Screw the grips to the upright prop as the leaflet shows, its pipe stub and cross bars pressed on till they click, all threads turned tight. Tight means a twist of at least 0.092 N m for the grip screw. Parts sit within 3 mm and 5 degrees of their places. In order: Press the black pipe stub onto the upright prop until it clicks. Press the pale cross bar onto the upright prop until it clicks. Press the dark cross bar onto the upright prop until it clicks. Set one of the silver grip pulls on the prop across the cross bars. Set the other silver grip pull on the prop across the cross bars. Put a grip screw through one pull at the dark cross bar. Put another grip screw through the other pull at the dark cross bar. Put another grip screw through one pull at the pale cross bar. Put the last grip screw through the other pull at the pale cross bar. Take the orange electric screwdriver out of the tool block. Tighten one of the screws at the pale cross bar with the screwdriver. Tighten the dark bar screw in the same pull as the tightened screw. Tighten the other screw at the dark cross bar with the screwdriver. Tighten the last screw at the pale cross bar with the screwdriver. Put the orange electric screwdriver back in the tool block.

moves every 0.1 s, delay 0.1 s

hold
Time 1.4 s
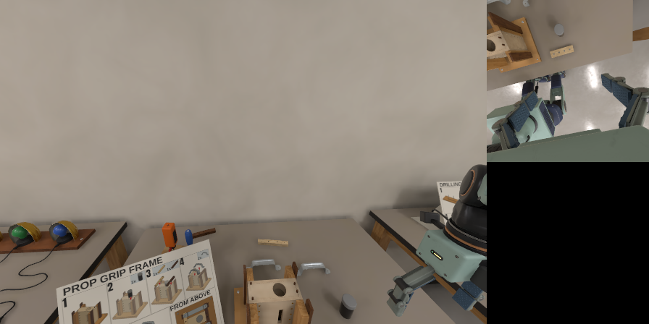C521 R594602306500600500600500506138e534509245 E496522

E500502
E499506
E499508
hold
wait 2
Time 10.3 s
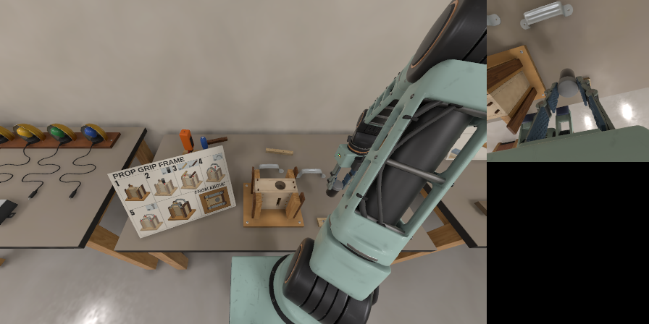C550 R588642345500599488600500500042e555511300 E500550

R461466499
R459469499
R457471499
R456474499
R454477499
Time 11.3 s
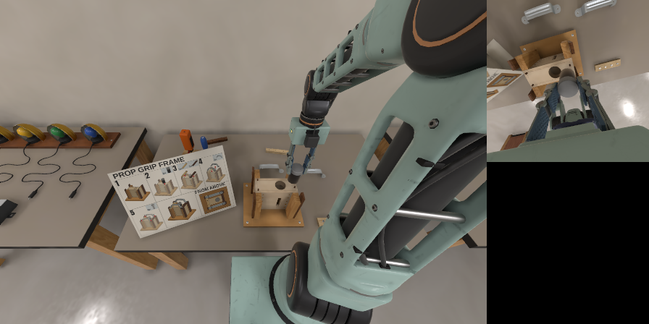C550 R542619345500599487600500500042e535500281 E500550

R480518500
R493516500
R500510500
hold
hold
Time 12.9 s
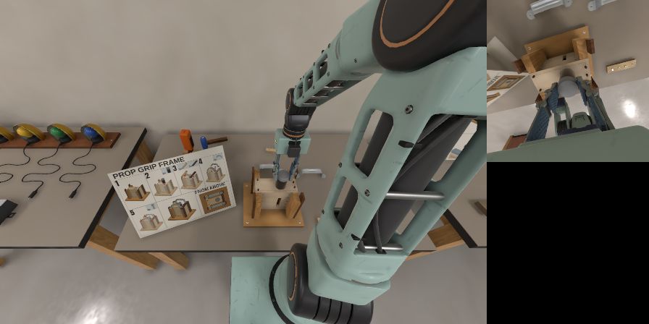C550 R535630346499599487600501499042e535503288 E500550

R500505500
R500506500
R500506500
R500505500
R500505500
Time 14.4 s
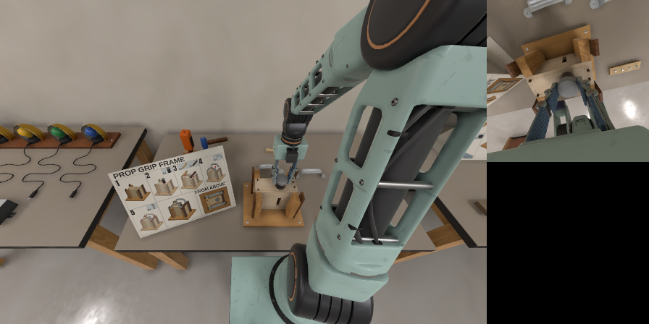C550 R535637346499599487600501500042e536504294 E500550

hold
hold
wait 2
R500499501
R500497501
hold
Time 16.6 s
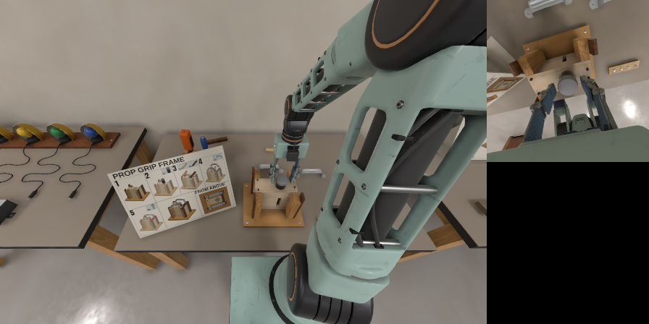C550 R535631346499599487600501500060e535503289 E500550

R503480524501489500486
R504494532501485500500
R504506535501483500500
R504513536501482500500
R504515537502481500500
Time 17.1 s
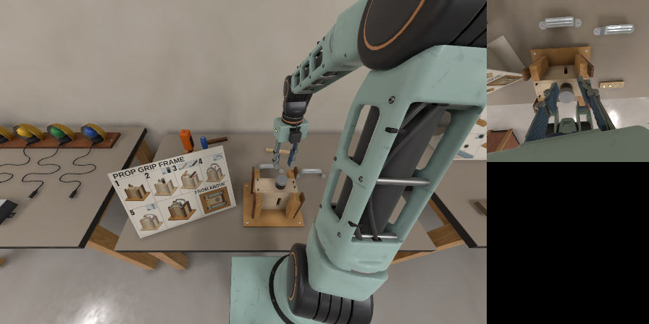C550 R536628360502599489597501524046e536505295 E500550

R504516537503482500500
R504516537503482501500
R504517537502482501500
R505517536502482501500
R504516536502482501500
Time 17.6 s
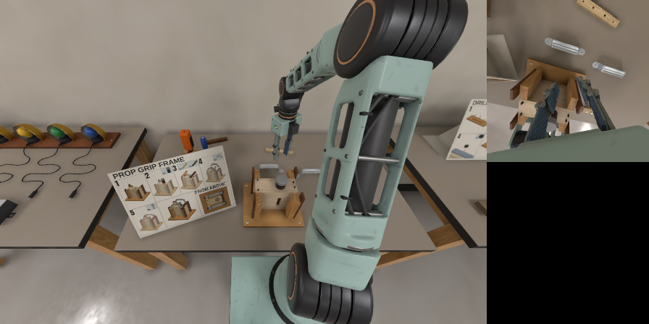C550 R539637380504600492583501555046e540515312 E500550

R504516536503482501500
R504517537503482501500
R504517536502483501500
R504517537502482501500
R504517537502482501500
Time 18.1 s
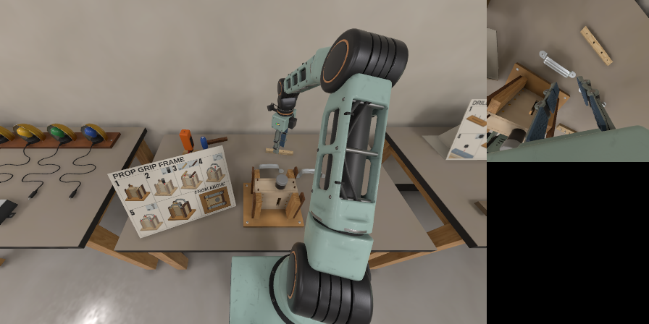C550 R541646400503600496560501580046e544529326 E500550

R504517537502482501500
R504518536502482501500
R504520537502482502500
R503523536502483502500
R503529532502485501500
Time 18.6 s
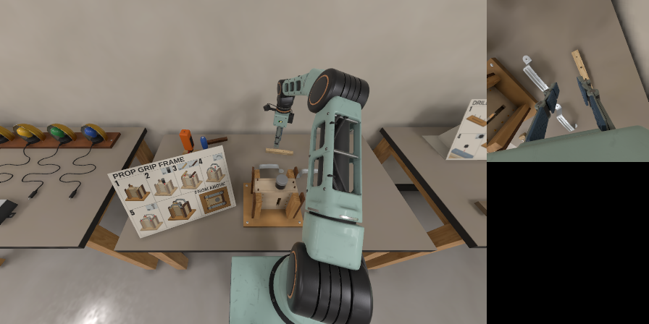C550 R544657421501600499527501596046e547554341 E500550

R502532526501487501500
R501528516501492501500
R500519506
R500508501
R500503500
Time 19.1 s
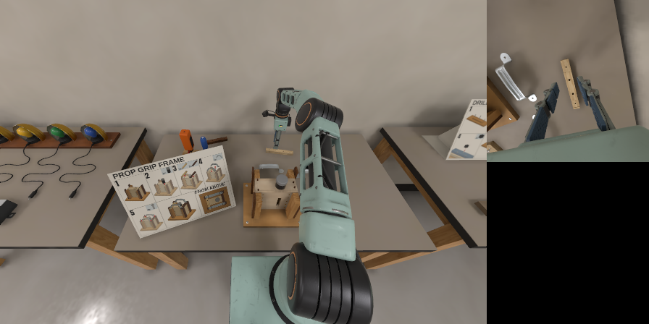C550 R544669429500600500515501599046e546569346 E500550

hold
hold
R501510501
R501521502500501500500
R501527501500502500500
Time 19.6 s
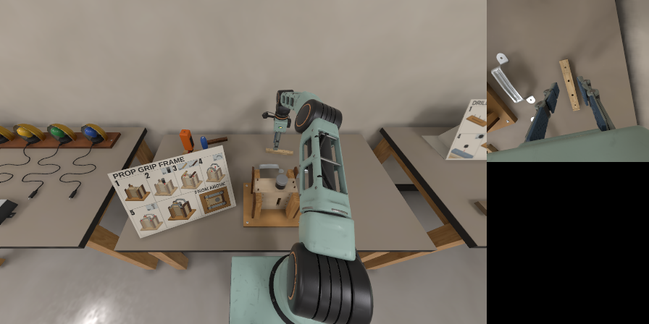C550 R545674429500600500516500599046e546573347 E500550

R501526501
R500521501
R499515501
R500507500
R500502500
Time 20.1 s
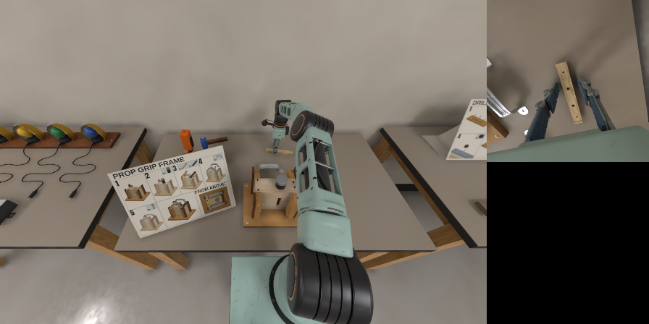C550 R545683429500600500517500599046e545579348 E500550

hold
hold
R500500500500500500460
R500500500500500500460
R500500500500500500460
R500500500500500500468
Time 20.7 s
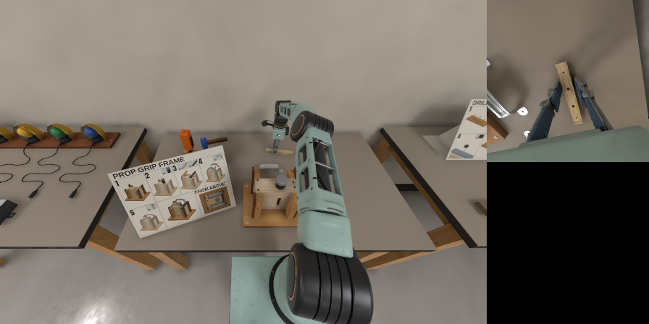C550 R545683429500600500517500599022e545580348 E500550

hold
hold
hold
hold
R500488500
R499474499500501500500
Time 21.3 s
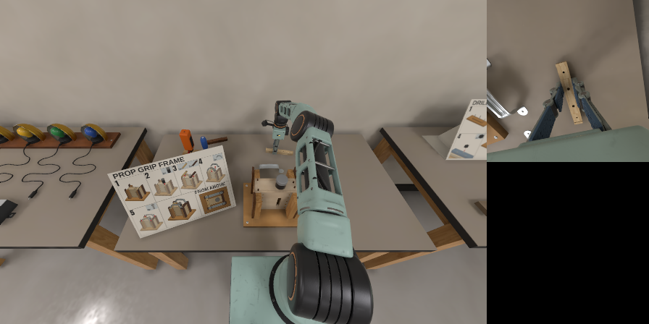C550 R545682429500600500517500599021e546578347 E500550

R494460494500504500500
R489455487500507500500
R484455481499511500500
R479459476499515500500
R475463472499517500500
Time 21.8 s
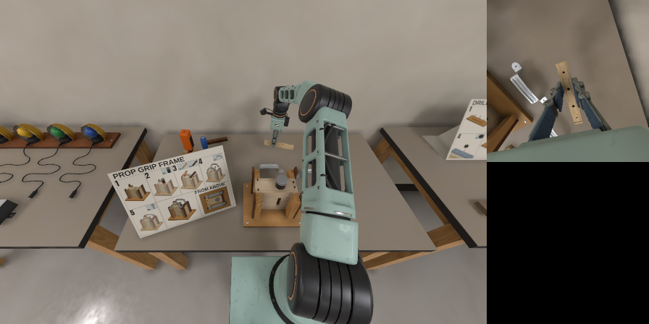C550 R539662423500600501530499595021e545559343 E500550

R474466470499518500500
R474470470499518500500
R474472469499518500500
R476475468499518501500e491469478
R479477467499519501500
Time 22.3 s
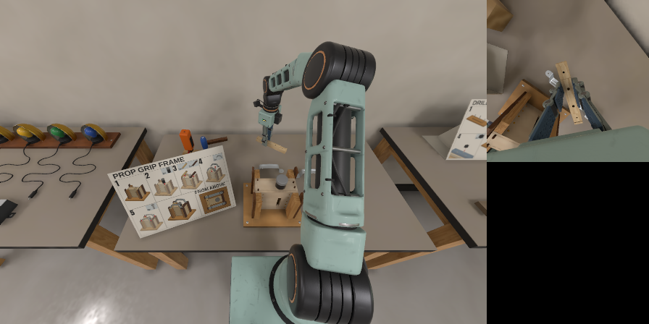C550 R524643405500600501562499578021e538531329 E500550

R482479466499519501500
R483480466499518500500
R486482465498518500500
R488484464498518500500
R492486463499518500500
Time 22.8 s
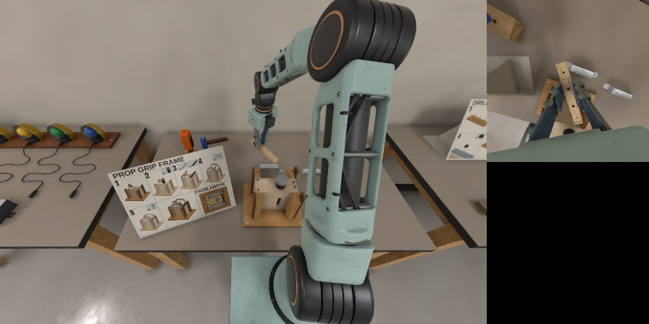C550 R515633386500600501585499552021e532516313 E500550

R494487462499518500500
R495489461499518500500
R497491460499519500500
R498493460499518500500
R498496461499518500500
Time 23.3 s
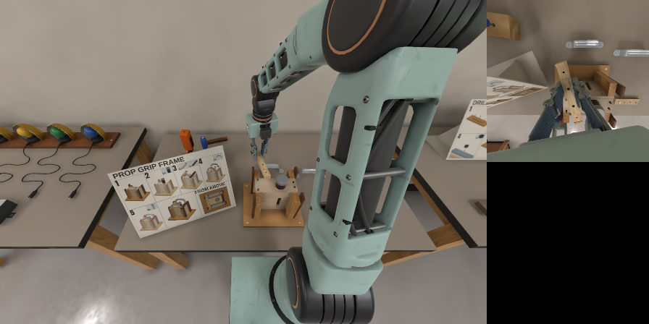C550 R513627365500600501598499520021e529505295 E500550

R498505463499517500500
R498513469499514500500
R499517481500508500500
R500516493
R501510500
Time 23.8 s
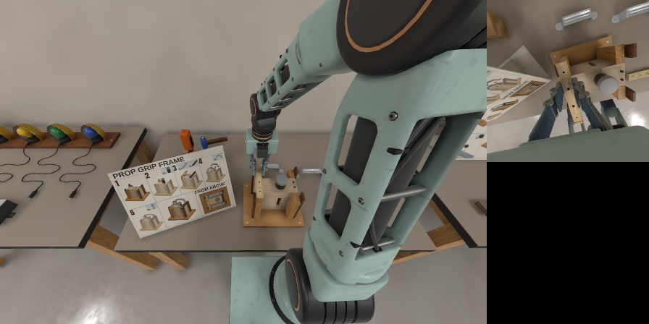C550 R512633352501600501600499500021e528503289 E500550

R500503501
hold
hold
hold
hold
R500502500
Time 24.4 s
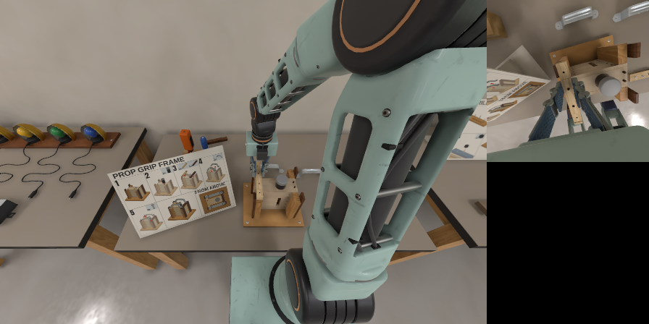C550 R512634352501600501600499500021e528503290 E500550

R500504500499501501500
R500506500
R500506500500500500500
R500505500
R500505500
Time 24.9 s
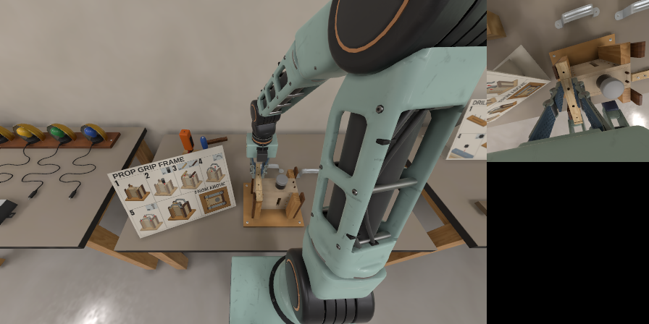C550 R512637352500600500600500499021e528504292 E500550

R500505500
R500505500
R500505500
R500506500
R500505500
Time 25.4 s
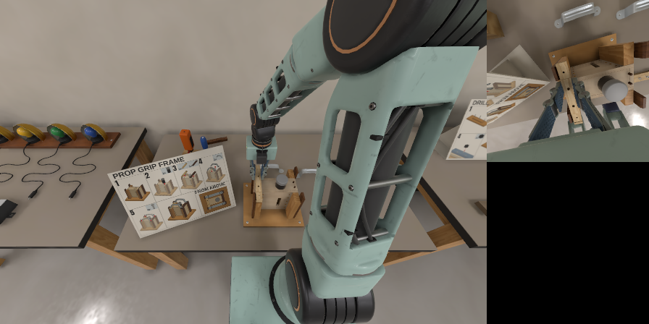C550 R512639352500600500600500499021e528505294 E500550

R500505500
R500505500
R500505500
R500506500
R500508500
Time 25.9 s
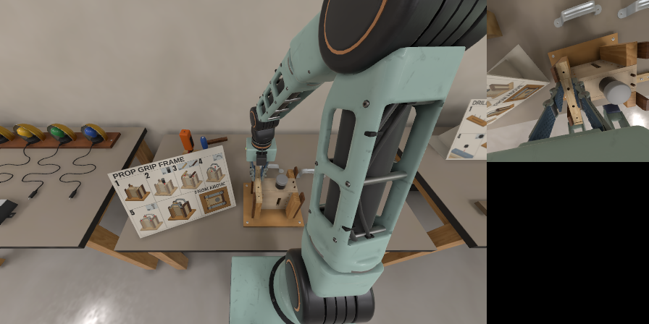C550 R512641352500600500600500499021e527505296 E500550

R500511500
R500513500
R500500501
hold
hold
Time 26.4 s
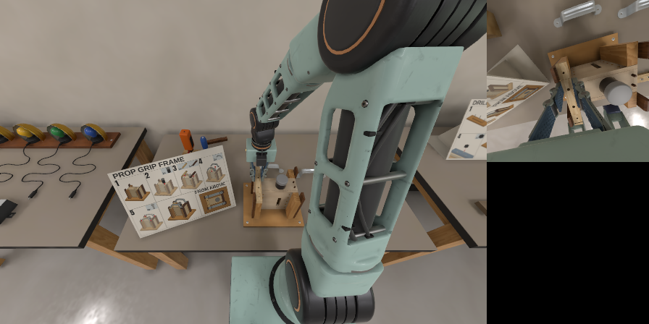C550 R512642352500600500600500499021e527505296 E500550

hold
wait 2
R500497500
R500496500
R500495500
hold
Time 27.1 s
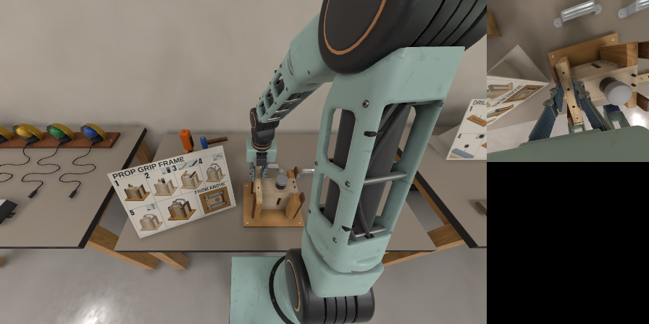C550 R512642352500600500600500499021e527505296 E500550

hold
R500500499
hold
hold
hold
R500500499500500500517
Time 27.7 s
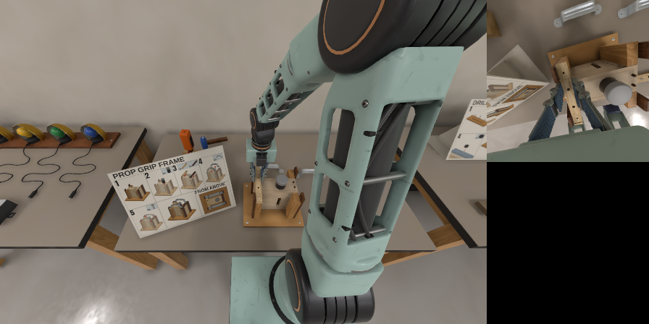C550 R512642352500600500600500499021e527505296 E500550

hold
hold
hold
hold
hold
R500486500
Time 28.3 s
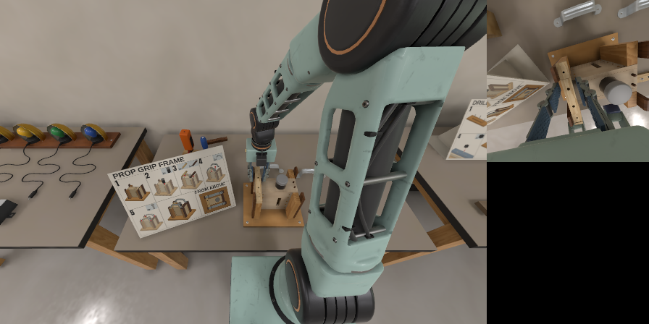C550 R512642352500600500600500499038e527505296 E500550

R500471502
R498459509501503501500
R495457517501507502500
R492461528501512502500
R490467537501516502500
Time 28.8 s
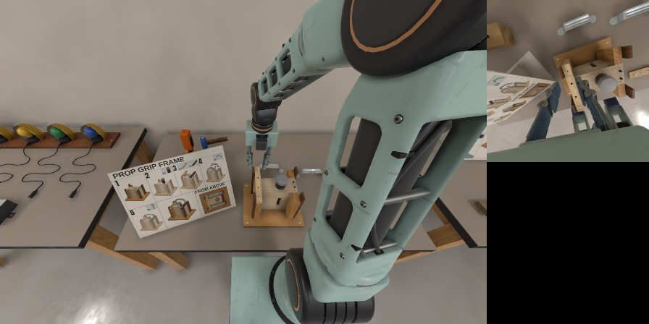C550 R510622359498600502599502489038e528502287 E500550

R489476542501518502500
R489485543502518503500
R488494542503518503500
R488501543504518502500
R489511543504518502500
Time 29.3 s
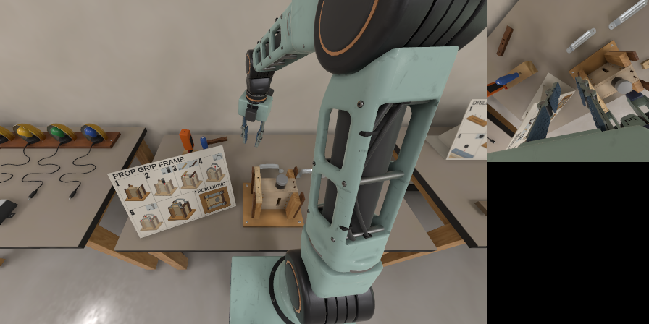C550 R505614379495600505591507460038e526506296 E500550

R490520540504517502500
R493525528503512501500
R495524515502506500500
R499515505
R500505501
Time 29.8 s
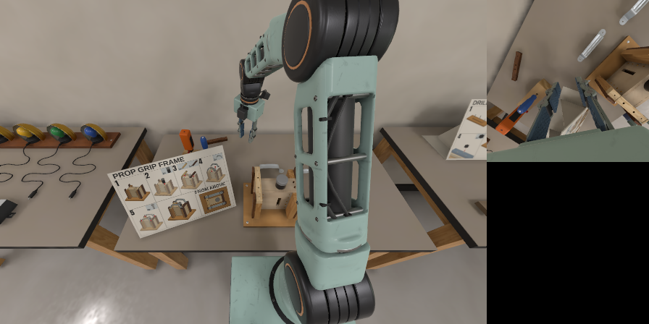C550 R501626394496599510581510441038e522514311 E500550

R500500500501500501500
hold
hold
hold
B501503500
B502508500
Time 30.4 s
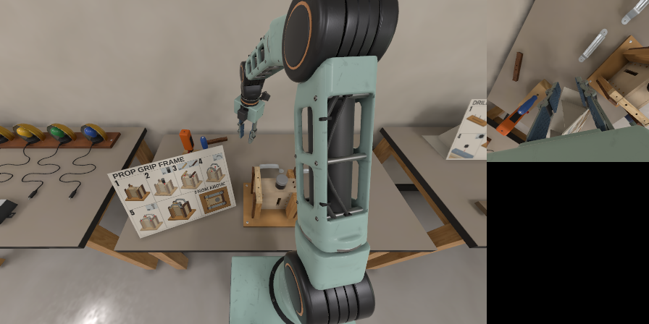C550 R501625394495599511580511442038e522514311 E500550

B503515500
B504520500
B506525500
B507529500
B508533499
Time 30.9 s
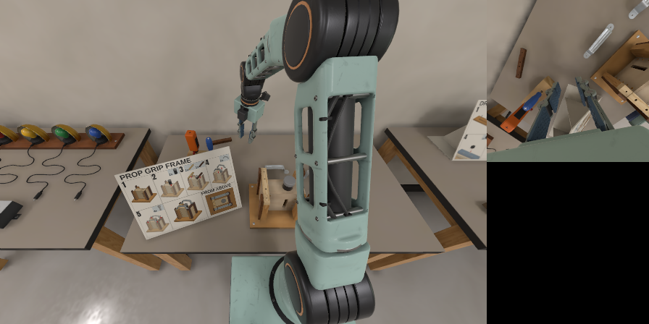C550 R501625394495599511580511442038e522514311 E500550

B508535499
B508535500
B508535500
B507534500
B507532500
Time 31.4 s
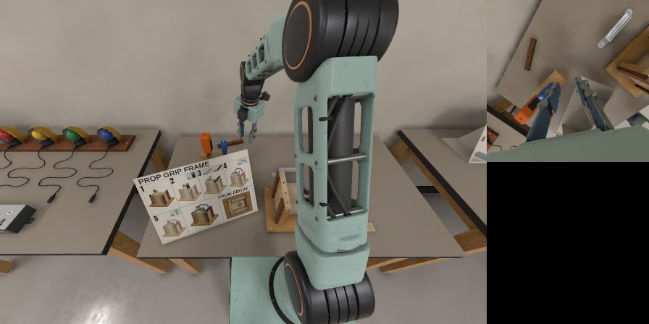C550 R501625394495599511580511442038e520514311 E500550

B506529500
B506525500
B505519500
B503514500
B502508499
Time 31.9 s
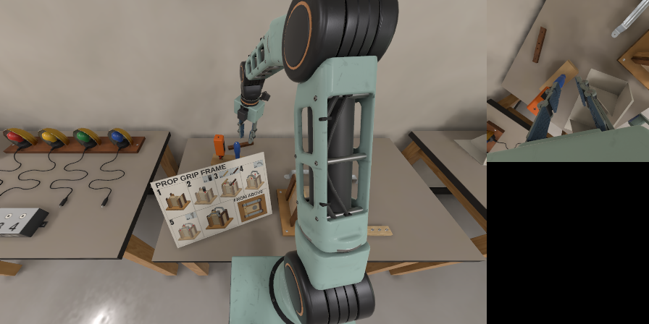C550 R501626394495599511580511442038e523514311 E500550

hold
hold
hold
hold
hold
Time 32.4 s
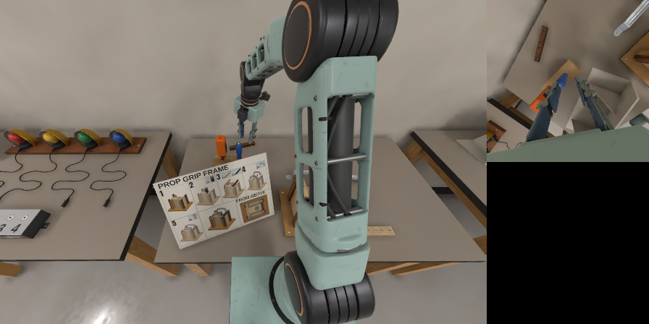C550 R501625394495599511580511442038e522514311 E500550

hold
R499493506500502500500
R496489513501505500496
R493499525502510501500
R491515534503515501500
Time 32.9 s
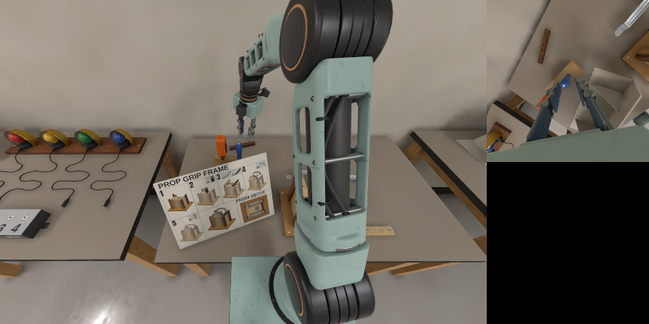C550 R500623398495599512577512438034e522515312 E500550

R491525540503517501500
R489528541504517500500
R490529540504516500500
R490530539504516500500
R490530539504516500500
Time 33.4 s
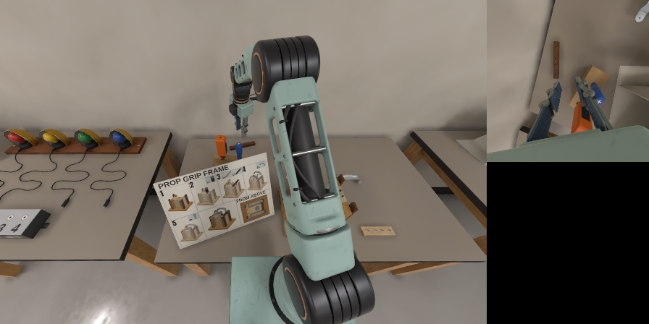C550 R495637419499598518555515418034e513530326 E500550

R490532537504516500500
R491537532504514500500
R493541526504510500500
R496542517503506500500
R499541510502504500500
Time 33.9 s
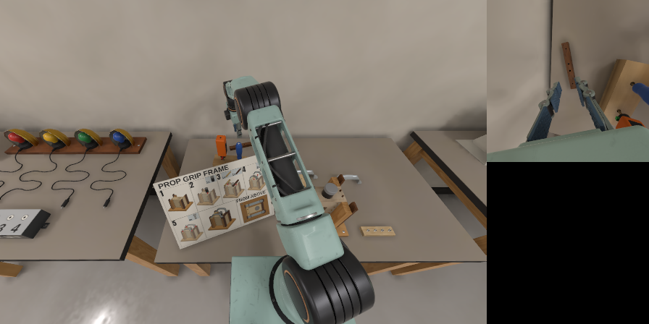C550 R490656436505597522533519408034e505555339 E500550

R499531504
R499519501
R500508500
hold
hold
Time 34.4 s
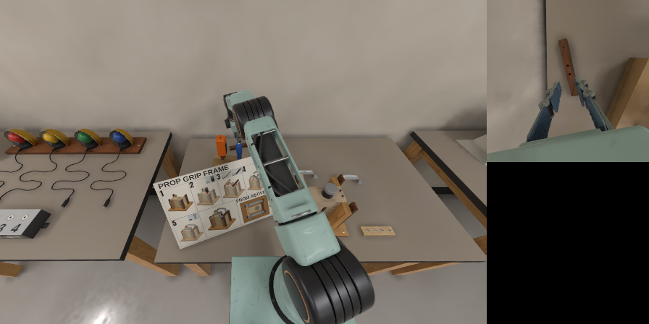C550 R490668437505597523531520407034e503565342 E500550

R500500500
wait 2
R500510498
R500520497500501500500
R499526499
R498525502
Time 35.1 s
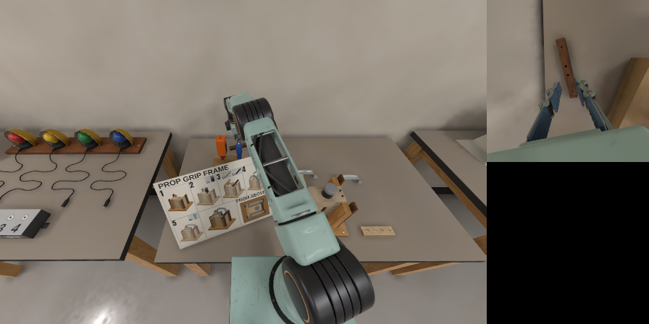C550 R490672437505597523530520407034e503567343 E500550

R498520502
R499514502
R500508502
hold
hold
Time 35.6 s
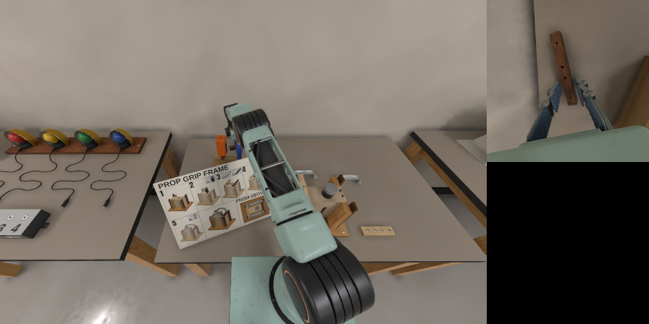C550 R490682438505597523530520407034e503575344 E500550

hold
R500500500501500500466
hold
R500500500500500500500
hold
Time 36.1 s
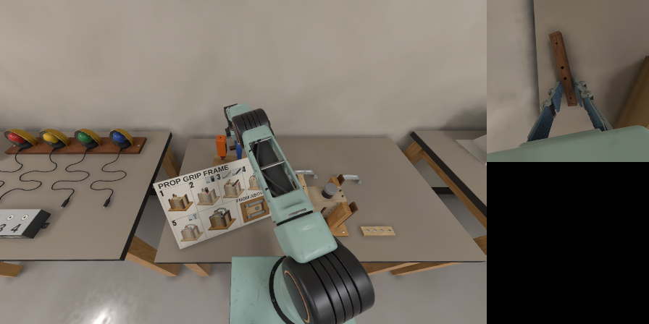C550 R490682438505597524530521407023e502575344 E500550

R500501500
hold
hold
hold
R500487499
R502473497
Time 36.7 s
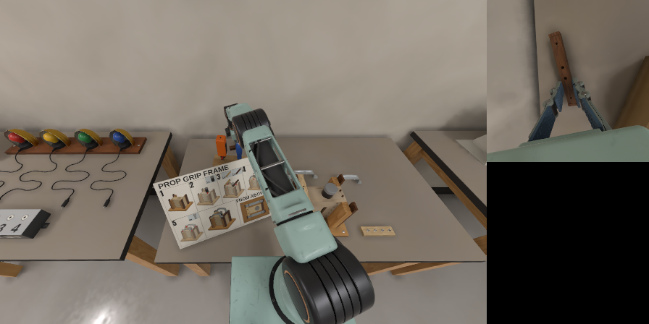C550 R490681438505597523530521407021e503575344 E500550

R510459491500497500500
R519456482500494500500
R525458474499491500500
R529463469499490500500
R532468467499489500500
